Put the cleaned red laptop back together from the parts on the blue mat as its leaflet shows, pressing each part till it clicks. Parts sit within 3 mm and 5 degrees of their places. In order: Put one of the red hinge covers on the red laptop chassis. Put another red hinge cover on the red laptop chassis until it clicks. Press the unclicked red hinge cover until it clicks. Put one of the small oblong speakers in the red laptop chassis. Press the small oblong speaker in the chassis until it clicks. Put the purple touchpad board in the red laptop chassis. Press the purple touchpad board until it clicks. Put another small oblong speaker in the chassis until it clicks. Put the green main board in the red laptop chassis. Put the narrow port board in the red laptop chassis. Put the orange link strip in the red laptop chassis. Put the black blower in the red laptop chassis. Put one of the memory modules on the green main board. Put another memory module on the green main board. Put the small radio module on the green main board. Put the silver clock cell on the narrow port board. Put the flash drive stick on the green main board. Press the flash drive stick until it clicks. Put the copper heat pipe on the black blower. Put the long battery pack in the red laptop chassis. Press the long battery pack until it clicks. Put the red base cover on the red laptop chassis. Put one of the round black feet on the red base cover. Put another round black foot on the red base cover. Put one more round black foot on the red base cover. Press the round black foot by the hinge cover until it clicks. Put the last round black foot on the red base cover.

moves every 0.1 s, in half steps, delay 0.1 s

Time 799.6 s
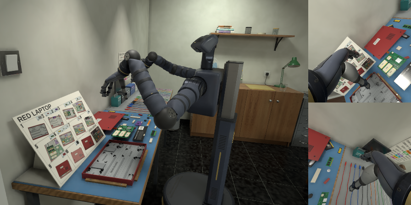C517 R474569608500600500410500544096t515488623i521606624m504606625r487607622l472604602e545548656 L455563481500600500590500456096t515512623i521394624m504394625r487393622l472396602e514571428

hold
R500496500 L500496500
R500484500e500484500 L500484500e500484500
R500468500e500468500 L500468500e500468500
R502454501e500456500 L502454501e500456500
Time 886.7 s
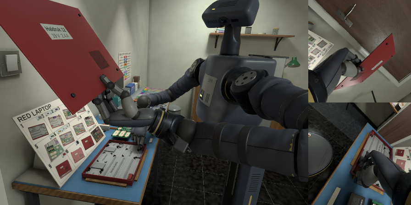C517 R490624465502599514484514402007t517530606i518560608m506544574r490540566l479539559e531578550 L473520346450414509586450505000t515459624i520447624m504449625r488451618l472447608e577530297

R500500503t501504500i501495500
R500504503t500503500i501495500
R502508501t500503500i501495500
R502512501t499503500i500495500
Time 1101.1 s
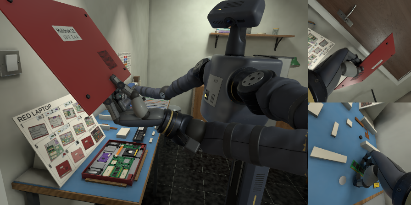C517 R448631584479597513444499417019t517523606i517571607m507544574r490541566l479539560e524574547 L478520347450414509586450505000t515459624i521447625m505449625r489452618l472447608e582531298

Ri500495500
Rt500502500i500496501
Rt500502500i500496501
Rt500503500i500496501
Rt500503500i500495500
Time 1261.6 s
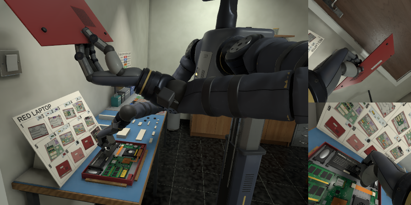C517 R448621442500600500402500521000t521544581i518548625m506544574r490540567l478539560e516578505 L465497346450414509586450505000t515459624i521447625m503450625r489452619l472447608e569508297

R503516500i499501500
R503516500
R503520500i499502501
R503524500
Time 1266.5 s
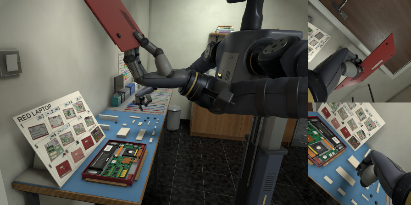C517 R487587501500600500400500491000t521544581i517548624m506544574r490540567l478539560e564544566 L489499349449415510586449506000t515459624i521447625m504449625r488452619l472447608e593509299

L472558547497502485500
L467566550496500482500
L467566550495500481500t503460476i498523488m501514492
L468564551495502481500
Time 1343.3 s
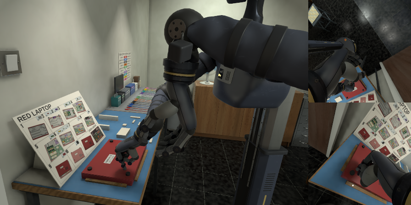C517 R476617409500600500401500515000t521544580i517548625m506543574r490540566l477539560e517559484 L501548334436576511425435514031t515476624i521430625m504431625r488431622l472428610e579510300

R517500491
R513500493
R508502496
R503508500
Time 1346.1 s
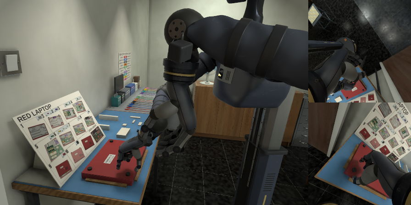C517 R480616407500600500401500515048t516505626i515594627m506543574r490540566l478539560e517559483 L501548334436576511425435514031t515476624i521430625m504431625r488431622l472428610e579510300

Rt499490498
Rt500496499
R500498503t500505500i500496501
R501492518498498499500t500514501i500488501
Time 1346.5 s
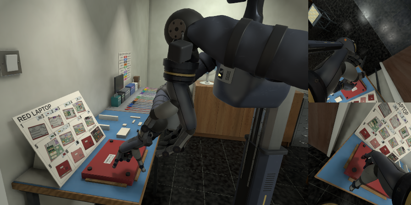C517 R480616407500600500401500515070t515489623i515605624m506543574r490540566l479539560e517559483 L501548334436576511425435514031t515476624i521430625m504431625r488431622l472428610e579510300

R501486538497496498500t500510501i500488501
R501484564494492498500t500511500i500487500
R501488584492488497500t500510500i500487500
R503490598492488494500t500511500i500487500e506486618
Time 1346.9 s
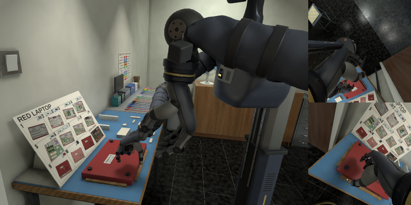C517 R480613420502600496400503509044t515505625i515586625m506543574r490540566l479539560e516559500 L501548334436576511425435514031t515476624i521430625m504431625r488431622l472428610e579510300

R504492604490486493500t500512500i500488500e513478621
R504496604490486493500t500511500i500488500e525474622
R504498604492486491500t500509500i500490500
R502498602492486491500t500509500i500495500
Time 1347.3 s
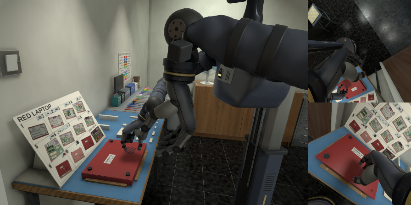C517 R480611442509599490400508498023t515519625i515572625m506543574r490540566l479539560e520554526 L501548334436576511425435514031t515476624i521430625m504431625r488431622l472428610e579510300

R501498604490486493500t500502499i500496499
R503500605490486493500t502517496i503480495m500501498r500500498l500500498e547452596
R503502605492486491500t500502500i500497500m500501500r500500499l500500499e547446586
R504504604492486491500t501516496i501488496m500500498r500500498l500500499e549448575
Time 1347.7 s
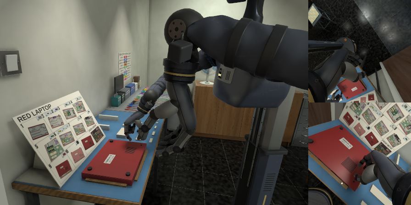C517 R480611465516598485402514487005t516531623i517558623m506544573r490540565l478539559e530544548 L501548334436576511425435514031t515476624i521430625m504431625r488431622l472428610e579510300

R502504602492488491500t499495501i498510502m500500501r500500501l500500501
R501504604492488491500
R501506604492486491500
R501510604494486491500t500496501l501500500
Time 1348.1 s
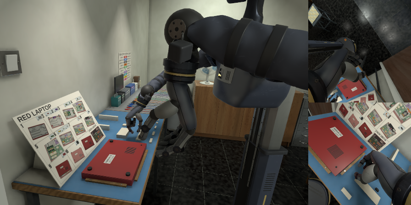C517 R480612488524595481405519476013t515527624i515567625m506544574r490540566l478539560e540533561 L501548334436576511425435514031t515476624i521430625m504431625r488431622l472428610e579510300

R502512602494486491500
R503514598494486491500
R502518592494488491500
R502522577496490492500
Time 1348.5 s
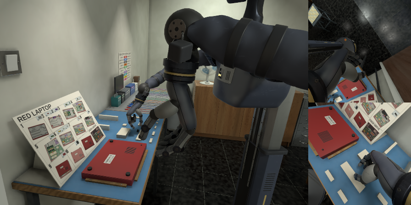C517 R480615510533592480409525466015t515525624i515568625m506544574r490540566l479539559e546528566 L501548334436576511425435514031t515476624i521430625m504431625r488431622l472428610e579510300

R500526556496492495500
R503526530
R503524510
R502514501500498500500
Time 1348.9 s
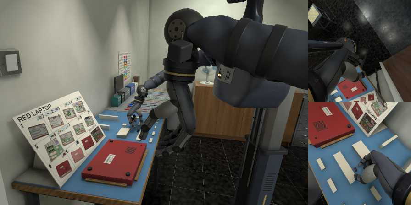C517 R480621518536591480411527463015t515525624i515568625m506544574r490540566l479539559e546530565 L501548334436576511425435514031t515476624i521430625m504431625r488431622l472428610e579510300

hold
hold
R500500500
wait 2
R500486500t500497500i500503500
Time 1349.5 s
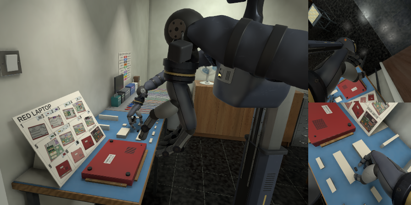C517 R480621518536591480411527462015t515525624i515568625m506544574r490540566l479539559e546531565 L501548334436576511425435514031t515476624i521430625m504431625r488431622l472428610e579510300

R500472500
R500472500
R501480498
R500490500
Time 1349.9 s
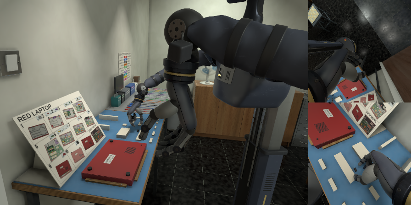C517 R480616518536591480411526462020t515522624i515571625m506544574r490540566l479539559e547528566 L501548334436576511425435514031t515476624i521430625m504431625r488431622l472428610e579510300

hold
hold
hold
Rt500496501i499505501
Rt500486502i499517502
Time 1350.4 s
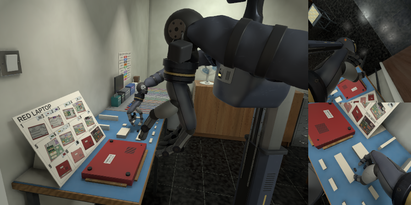C517 R480616518536591480411527462020t515522624i515571625m506544574r490540566l479539559e547528566 L501548334436576511425435514031t515476624i521430625m504431625r488431622l472428610e579510300

Rt500475501i500527500
Rt500471498i500527497
Rt501479497i501518497
Rt500489497
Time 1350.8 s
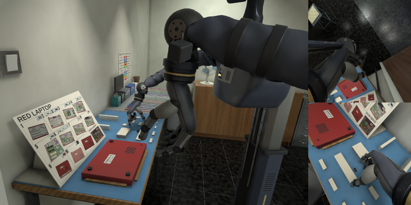C517 R480616518536591480411527462067t515492624i515603624m506544574r490540566l479539559e547528566 L501548334436576511425435514031t515476624i521430625m504431625r488431622l472428610e579510300

Rt500496499
hold
hold
R500496500504510501500t500508502i500492502
R501494498509520502500t500512502i500484501
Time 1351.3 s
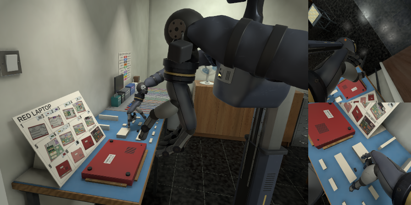C517 R480616518536591480411527463072t515488623i515606624m506544574r490540566l479539559e548527567 L501548334436576511425435514031t515476624i521430625m504431625r488431622l472428610e579510300

R504494498513530503500t500513501i500484498
R505494496519538502500t500510498i500488492
R505496496522544501500t500509493i501488483e499490502
R502498497523548500500t500511486i501489486
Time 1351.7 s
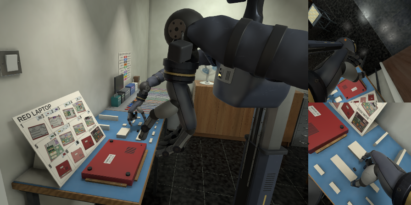C517 R481615517529594483405528489045t515504624i516585620m506544574r490540566l479539559e549525568 L501548334436576511425435514031t515476624i521430625m504431625r488431622l472428610e579510300

R500500497522550497500t501511484i501490491
R501502496524550495500t501511489i501491498
R500500497523550493500t501512494i500495499
R500500497521550489500t500505499i500499499
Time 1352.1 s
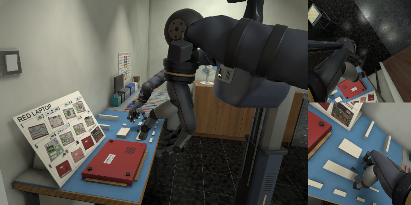C517 R481615517526596490409528530024t516518608i517571608m506544574r490540566l479539559e544529565 L501548334436576511425435514031t515476624i521430625m504431625r488431622l472428610e579510300

R500502497520548487500t500505498i501492497m500500499r500500499l500500499
R500504497519548485500t500498500i500498501m500500501r501500500l500500501
R500506497518550483500t501501500i500499501m500500501r500500501e451522462
R500506497515550481500t500504499i500497499m501500500r500500499l501500500
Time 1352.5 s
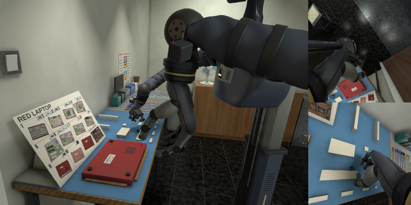C517 R481615517532595493429528565017t516523606i517567607m506544574r490540566l479539560e535534557 L501548334436576511425435514031t515476624i521430625m504431625r488431622l472428610e579510300

R500506497513548480500t501513496i502488495m500500497r500500497l500500497
R501508498511548479500t500501500i500501500m500499500r499500500l500500499
R500510500510548477500i499506502m500500501r500500501l500500501
R500512500505548476500
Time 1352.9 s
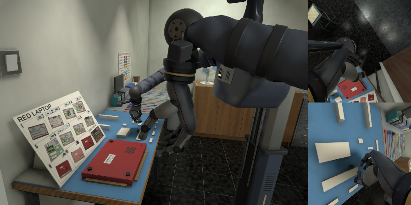C517 R481617516542590488463529589009t517529605i518563606m506543573r490540565l479539558e527539548 L501548334436576511425435514031t515476624i521430625m504431625r488431622l472428610e579510300

R500514500503546477500
R500518503501544478500
R500522503501536483500
R502524501500528487500
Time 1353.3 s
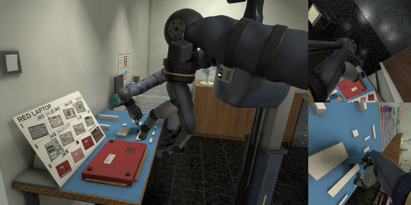C517 R482620516550583474501529596016t517525606i517569607m506544574r490540566l479539560e523543540 L501548334436576511425435514031t515476624i521430625m504431625r488431622l472428610e579510300

R502524501500516493500
R500522500500506497500
R500514500
hold
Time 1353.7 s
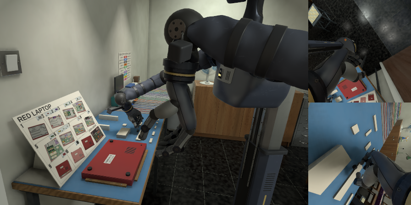C517 R482625516551580469512529595016t517525606i517569607m506544574r490540566l479539560e522546537 L501548334436576511425435514031t515476624i521430625m504431625r488431622l472428610e579510300

hold
hold
hold
R500502500498500496500
R500504500497500490500
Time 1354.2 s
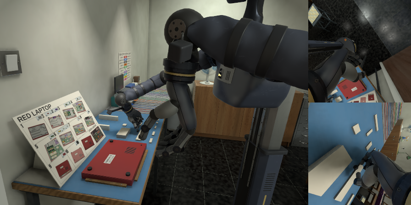C517 R482625516552580469512529595016t517525606i517569607m506544574r490540566l479539560e521546536 L501548334436576511425435514031t515476624i521430625m504431625r488431622l472428610e579510300

R500504500496500489500
R498504499496500489500
R497504500496500489500
R499506502496500489500
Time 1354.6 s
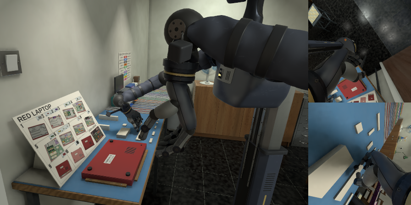C517 R482626516557575467515531594016t517525606i517569607m506544574r490540566l479539560e519547533 L501548334436576511425435514031t515476624i521430625m504431625r488431622l472428610e579510300

R500506500496500489500
R500506500496500492500
R500512500498500493500
R500516500
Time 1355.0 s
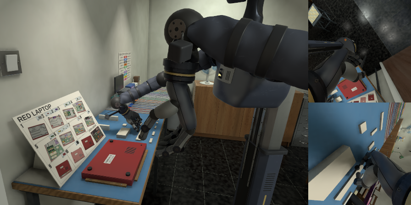C517 R482627516563569464517532593016t517525606i517569607m506544574r490540566l479539560e517548527 L501548334436576511425435514031t515476624i521430625m504431625r488431622l472428610e579510300

R500510500
hold
hold
Ri500500501
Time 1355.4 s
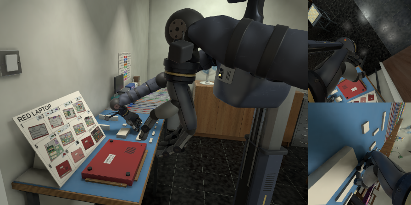C517 R482628516564568464518532593015t517525606i517568607m506544574r490540566l479539560e516549524 L501548334436576511425435514031t515476624i521430625m504431625r488431622l472428610e579510300

Rt500504500i500497501
Rt500505500i500496500
Ri501495500
R501504498i501495500
Ri501495500
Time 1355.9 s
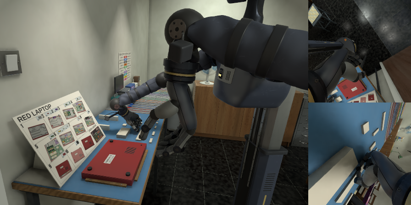C517 R482628516564568465518532593009t517530606i517565608m506544574r490540566l479539560e516549524 L501548334436576511425435514031t515476624i521430625m504431625r488431622l472428610e579510300

Rt501502500i501495500
Rt501502500i501495500
Rt500503500i500495500
Rt500503500i501495500
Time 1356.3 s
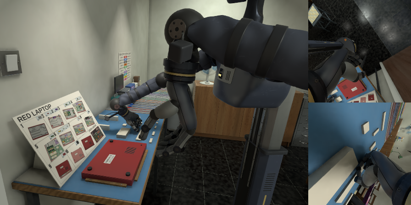C517 R482629516564568465518532593005t518532607i518560608m506544574r490540566l479539560e516549525 L501548334436576511425435514031t515476624i521430625m504431625r488431622l472428610e579510300

Rt500501499i500498499
Rt501503497i501496497m500500497r500500498l500501498
Rt501506496i501494496r500500497l501500497
Rm500500497l501500497
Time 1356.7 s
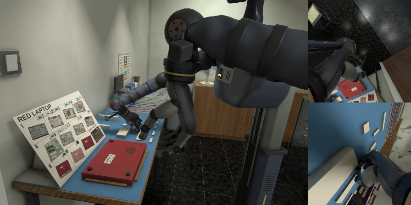C517 R482629516564568464518532593004t518532606i518560608m507544573r490540565l479539559e516549524 L501548334436576511425435514031t515476624i521430625m504431625r488431622l472428610e579510300

Rt500505497i501494497m500500497r500500497l501500497
Rm500500497r500500497
Rm500500497r500500497l500500498
Rm500500497r500500497l500500498
hold
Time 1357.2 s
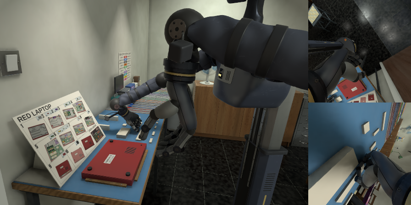C517 R482629516564568464518532593004t518532607i518560608m507544568r490540560l479539555e516549524 L501548334436576511425435514031t515476624i521430625m504431625r488431622l472428610e579510300

R501492498m500500497r500501497l500501498
R501480496500498503500e503486522
R502466484504494508500t500504498i501495497m500500497l500501498
R504458468508488516500t500502499i501496498m500501498r499501499l500501499
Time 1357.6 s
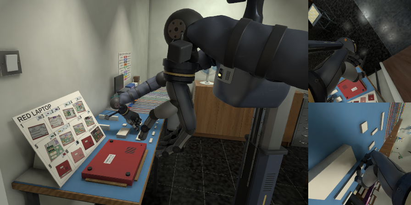C517 R482625514563570467515531594004t518532607i518560608m507544564r491541557l479540552e517546529 L500548334436576511425436514031t515476624i521430625m504431625r488431622l472428610e579510300

R507460445511482528500t500501499i501497499m500501500r499502500l500501500
R510466427514478538500t500502498i501497498m500500502r499501501l500500501
R514476420513474543500i501496498
R513482417512472544500t500503498m500501500
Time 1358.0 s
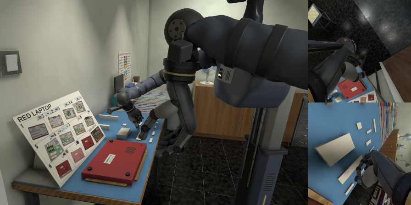C517 R484618503548585481495525597005t518532606i519560608m507544565r490542557l478541552e520544536 L501548334436576511425435514031t515476624i521430625m504431625r488431622l472428610e579510300

R513488417509474544500i501494497r500501499l500501499e498502496
R515492418505474546500t500504498m500501498r500501498
R514494420502472547500
R515498421498472546500
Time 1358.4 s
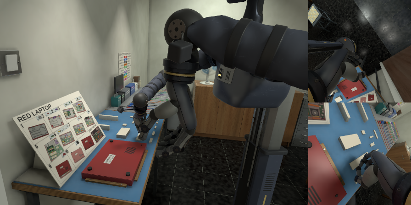C517 R486616483513599493464511593005t518532606i519560608m507545563r490543556l478542551e520547534 L501548334436576511425436514031t515476624i521430625m504431625r488431622l472428610e579510300

R514502425496474545500
R512506431494476541500t500503498i500495498e498520476
R511510443493480535500t500501499i500497499m500499501e499516479
R508512456492484527500m500499502r500500502l501499501
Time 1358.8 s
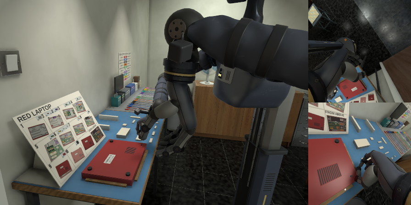C517 R488617469487599489447503585005t518532606i518560608m507545563r490543556l478542551e520550530 L501548334436576511425435514031t515476624i521430625m504431625r488431622l472428610e579510300

R505516474495490516500m500499503r500499502l501499502
R503518490r500499502
R501512498499498502500
hold
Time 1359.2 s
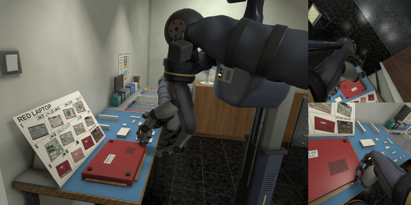C517 R489620464478596485442500582004t518532606i518560608m507544566r490542558l478541553e521553527 L501548334436576511425435514031t515476624i521430625m504431625r488431622l472428610e579510300

hold
hold
hold
R500508503500502500500
R502516504
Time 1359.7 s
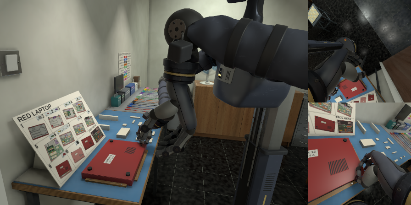C517 R489621464478596484442500582004t518532606i518560608m507544566r490542559l478541553e521554527 L501548334436576511425435514031t515476624i521430625m504431625r488431622l472428610e579510300

R500516503
R500512500
R500512500
R500514503i500497498m500500501r500500501
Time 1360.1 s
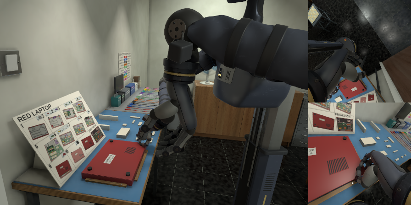C517 R489623464477596484442500582005t518532607i518560608m507544566r490542559l478541553e522555527 L501548334436576511425435514031t515476624i521430625m504431625r488431622l472428610e579510300

R500516503t499502498i500496498m499500500
R500520503m500500499r500501499l500500499
R500522503t499503499i501495499m500501498r500501498
R499522502i501494499m500501497l500501498
